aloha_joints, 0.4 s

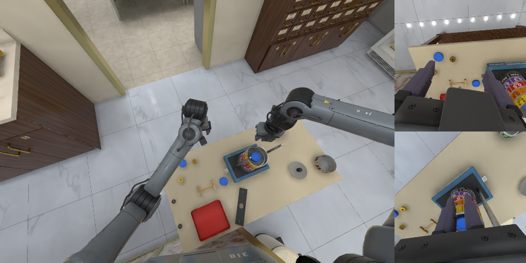R joints 85 60 -108 109 -70 -9 -30, 413 -329 235, 0 0 -100, -20 -98 0, 19. L joints 23 -8 -40 91 21 -115 20, 463 -28 261, 0 0 -100, 0 -100 0, 94. Torso joints 544. Base. Camera 216 -6 911, 36 -4 -93, -11 -99 0
[0.410, -0.140, -0.691, 1.583, 0.370, -2.013, 0.351, 1.00, 1.488, 1.045, -1.880, 1.904, -1.228, -0.160, -0.526, 0.21, 0.544, 0.000, 0.000, 0.000]

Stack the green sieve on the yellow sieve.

[0.409, -0.140, -0.691, 1.583, 0.370, -2.013, 0.351, 1.00, 1.419, 0.994, -1.992, 1.542, -1.025, -0.070, -1.146, 0.21, 0.544, 0.000, 0.000, 0.000]
